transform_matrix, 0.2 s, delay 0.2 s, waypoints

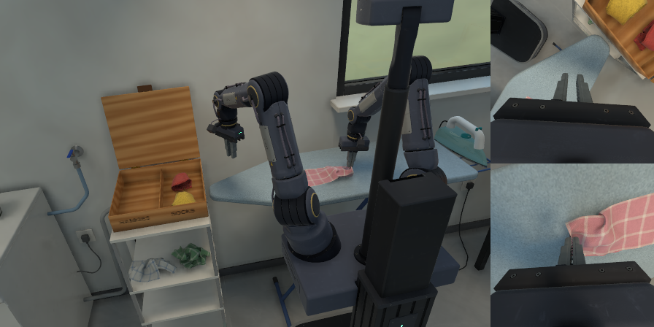R 445 -161 936, 1 7 -100, 16 98 7, 2. L 449 332 1073, 0 0 -100, 82 57 0, 15. Base. Camera -699 456 1745, 84 -13 -53, -19 -98 -7
right matrix: -0.987 0.158 0.007 0.445 0.158 0.985 0.071 -0.161 0.004 0.071 -0.997 0.936; gripper: 0.002
left matrix: -0.573 0.820 0.002 0.449 0.820 0.573 0.000 0.332 -0.001 0.002 -1.000 1.073; gripper: 0.015
base: 0.000 0.000 0.000

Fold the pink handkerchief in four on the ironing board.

right matrix: -0.988 0.152 0.004 0.447 0.152 0.986 0.067 -0.161 0.006 0.067 -0.998 0.947; gripper: 0.006
left matrix: -0.573 0.820 0.002 0.449 0.820 0.573 0.000 0.332 -0.001 0.002 -1.000 1.072
base: 0.000 -0.001 -0.001
